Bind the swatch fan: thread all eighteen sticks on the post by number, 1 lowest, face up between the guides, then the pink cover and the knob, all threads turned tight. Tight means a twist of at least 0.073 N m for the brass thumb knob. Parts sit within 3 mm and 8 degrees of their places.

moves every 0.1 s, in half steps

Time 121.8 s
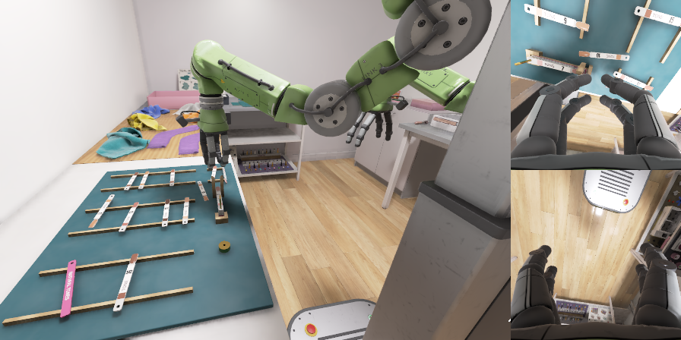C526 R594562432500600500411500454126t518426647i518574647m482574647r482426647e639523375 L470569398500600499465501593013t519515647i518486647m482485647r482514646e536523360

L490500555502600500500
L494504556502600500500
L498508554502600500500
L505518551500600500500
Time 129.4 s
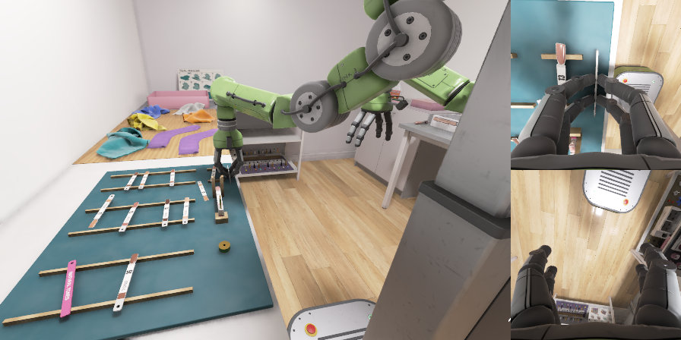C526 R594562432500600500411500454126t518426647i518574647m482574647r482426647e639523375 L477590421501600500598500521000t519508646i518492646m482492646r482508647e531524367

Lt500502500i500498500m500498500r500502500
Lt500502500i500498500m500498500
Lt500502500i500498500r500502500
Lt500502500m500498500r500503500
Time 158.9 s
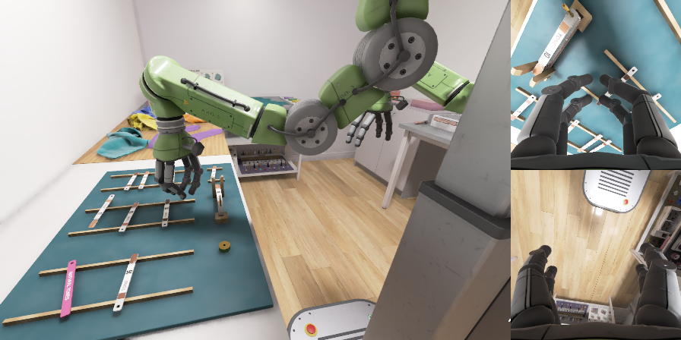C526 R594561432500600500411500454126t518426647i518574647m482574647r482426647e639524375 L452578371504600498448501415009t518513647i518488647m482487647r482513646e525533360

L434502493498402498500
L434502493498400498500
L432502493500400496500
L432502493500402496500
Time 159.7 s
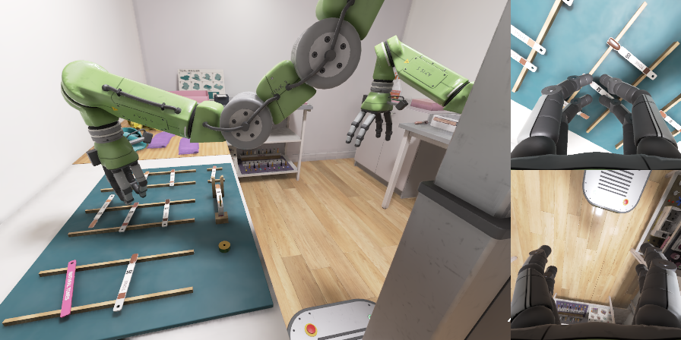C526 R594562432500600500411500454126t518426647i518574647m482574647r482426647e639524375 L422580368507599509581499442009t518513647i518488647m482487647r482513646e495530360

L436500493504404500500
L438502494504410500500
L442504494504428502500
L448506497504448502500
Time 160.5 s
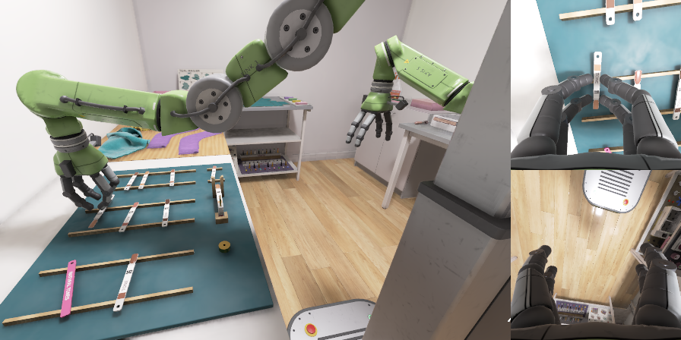C526 R594562432500600500411500454126t518426647i518574647m482574647r482426647e639524375 L403584367499599514600500507009t518513647i518488647m482487647r482513646e481522358

L502508498
L502504498
L502502498
hold
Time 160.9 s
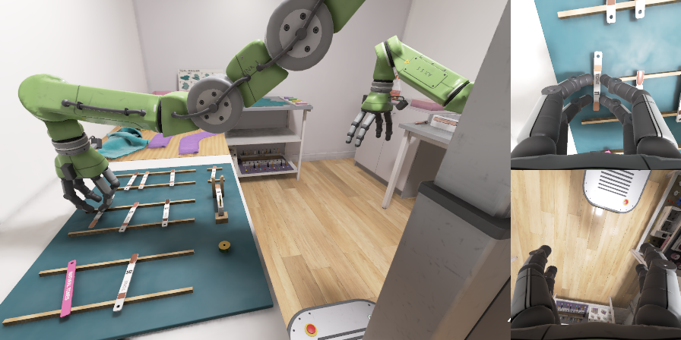C526 R594562432500600500411500454126t518426647i518574647m482574647r482426647e639524375 L403585367499599514600500507009t518513647i518488647m482487647r482513646e481522358

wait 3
L504496500
hold
L504498498
hold
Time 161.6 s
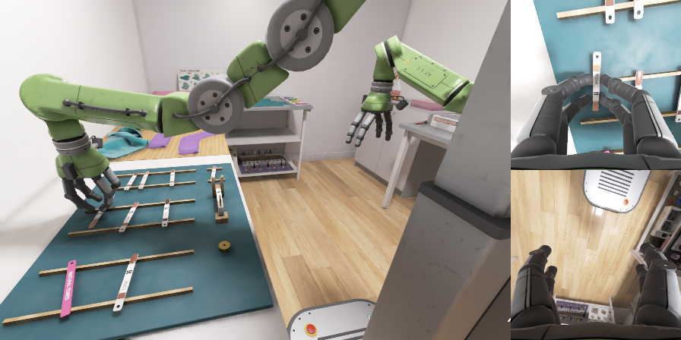C526 R594562432500600500411500454126t518426647i518574647m482574647r482426647e639524375 L403585367499599514600500507009t518513647i518488647m482487647r482513646e481522358

hold
hold
L504502498
L506508499
L504512498
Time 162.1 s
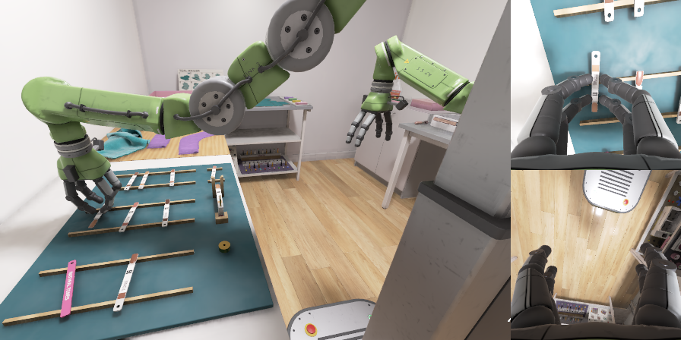C526 R594562432500600500411500454126t518426647i518574647m482574647r482426647e639524375 L404587367499599514600500507009t518513647i518488647m482487647r482513646e482523358

L502510498
L502504498
hold
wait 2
Lt500495500i500505500m500506500r500495500
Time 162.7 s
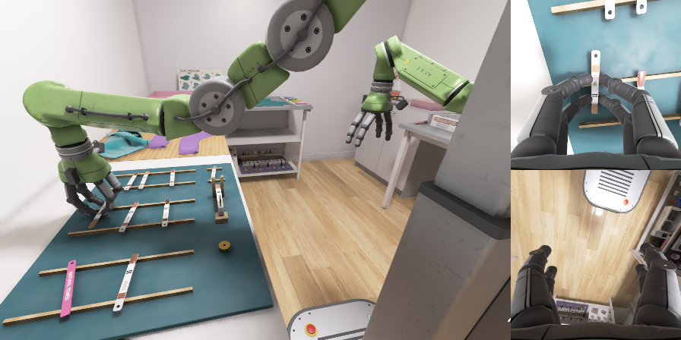C526 R594562432500600500411500454126t518426647i518574647m482574647r482426647e639524375 L404588367499599514600500507009t518513647i518488647m482487647r482513646e482523358

hold
Lt500495500i500505500m500506500
Lt500495500i500505500m500506500r500495500
Li500500499m500501499r500495500
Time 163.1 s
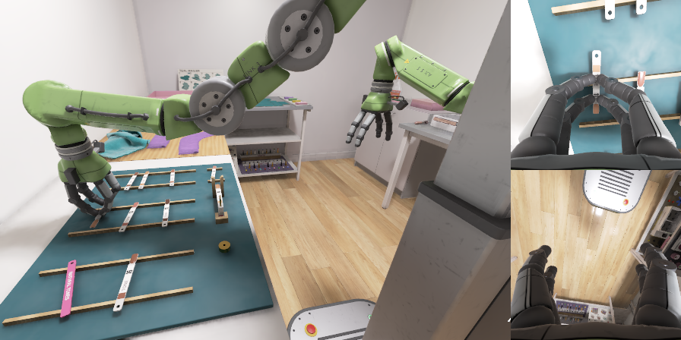C526 R594562432500600500411500454126t518426647i518574647m482574647r482426647e639524375 L404587367498599514600501507000t518507647i518492647m482492648r482509647e482523358

Lt500497499i500505498m500506498r500496499
L502502500t500494496i500511494m500512494r500490494
Lt500488494i500520491m500520490r500482491
Lt500487494i500520491m500521490r500480490
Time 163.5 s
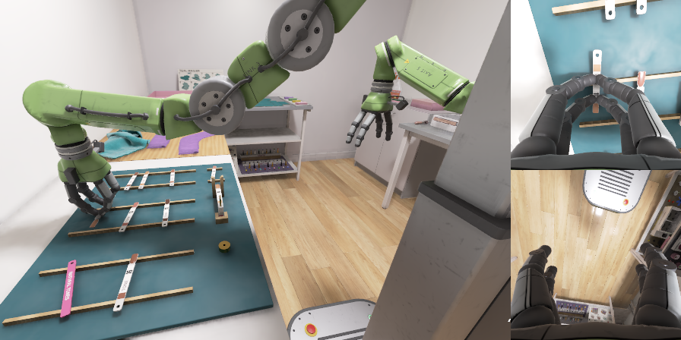C526 R594562432500600500411500454126t518426647i518574647m482574647r482426647e639524375 L404587367498599514600501507000t518506646i518493646m482494647r482508647e482522358

hold
hold
Li500519490
Lm500520489
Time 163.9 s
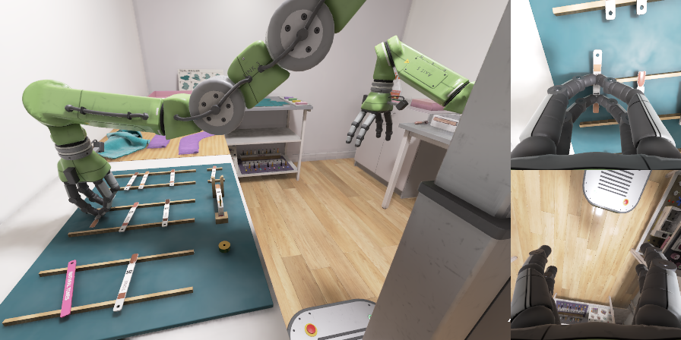C526 R594562432500600500411500454126t518426647i518574647m482574647r482426647e639524375 L404587367498599514600501507000t518506647i518494647m482494647r482508647e482522358

L504498500
L504492500
L510482501500502498500
L524470501500504500500
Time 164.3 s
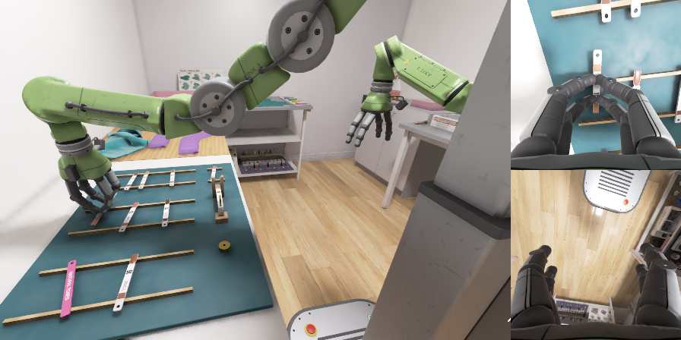C526 R594562432500600500411500454126t518426647i518574647m482574647r482426647e639524375 L405585367499599514600500506000t518506647i518494647m482494647r482508647e482523358

L542468502500516500500
L558474506500536500500
L566480507498560500500
L568484507496580500500
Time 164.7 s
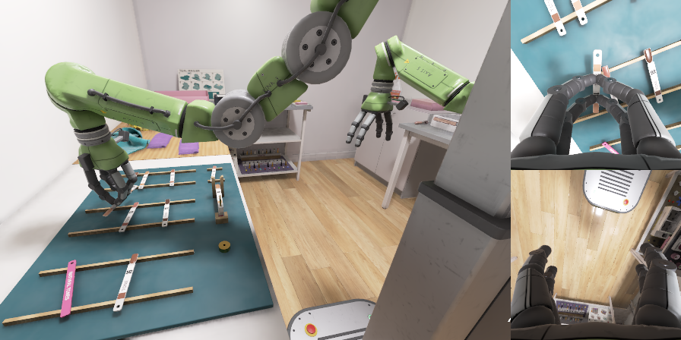C526 R594562432500600500411500454126t518426647i518574647m482574647r482426647e639524375 L418580368503599513596501473000t518506647i518494647m482494647r482508647e491529358

L569484509494592501500e537510510
L569484509496598502500
L570486507496600502500
L572488507496602502500
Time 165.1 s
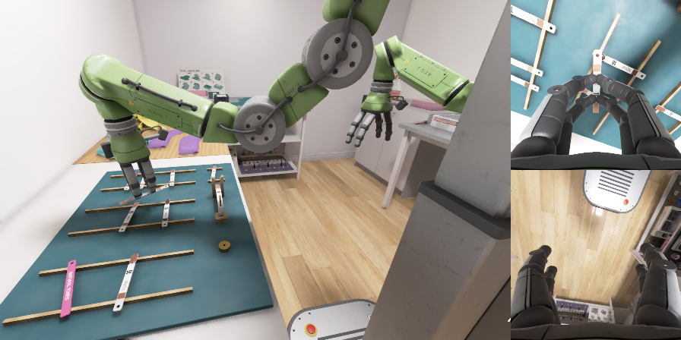C526 R594562432500600500411500454126t518426647i518574647m482574647r482426647e639523375 L432577370507600505554501416000t518506647i518494647m482494647r482508647e501532360

L572484507498602502500
L569484509498600502500
L570486507500600504500
L572486507500600504500
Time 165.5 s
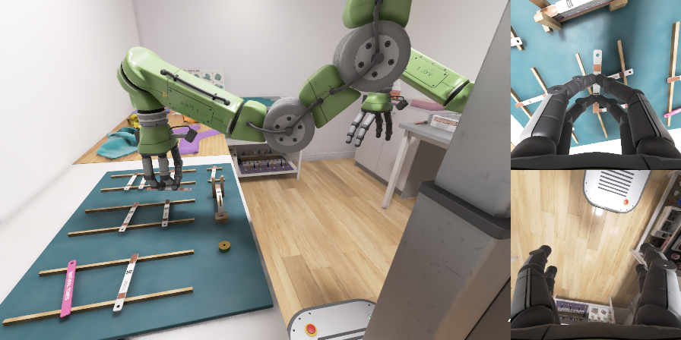C526 R594562432500600500411500454126t518426647i518574647m482574647r482426647e639523375 L447574372505600500482500402000t518506647i518494647m482494647r482508647e515532361

L572486507500600504500
L570486507502600502500
L570486507502598502500
L570486505502596502500
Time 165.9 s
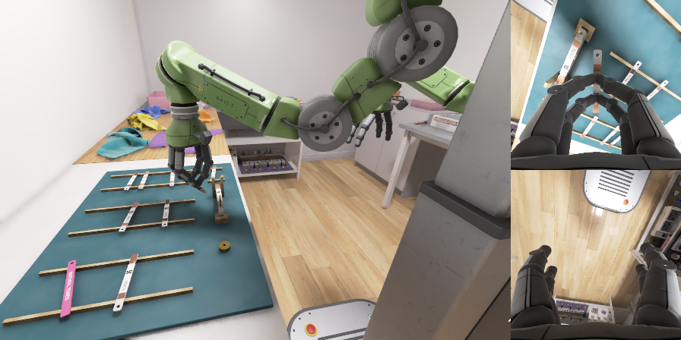C526 R594562432500600500411500454126t518426647i518574647m482574647r482426647e639523375 L462571374501600498420499441000t518506647i518494647m482494647r482508647e532530359

L568488505504582500500
L562490506504562498500
L550496505502540498500
L536502502500518500500
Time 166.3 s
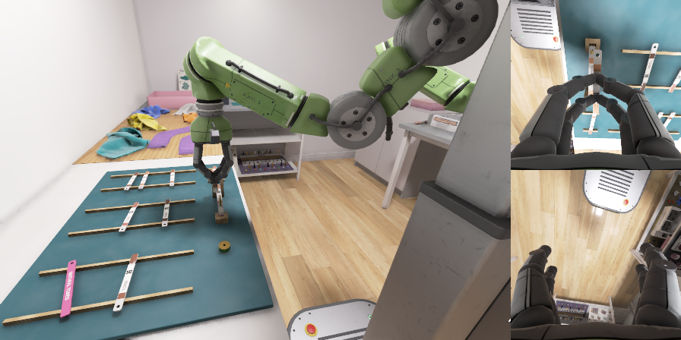C526 R594562432500600500411500454126t518426647i518574647m482574647r482426647e639523375 L474569375500600500403500478000t518506647i518494647m482494647r482508647e545528356

L520506502
L508510501
L502510500500500498500
L500508498
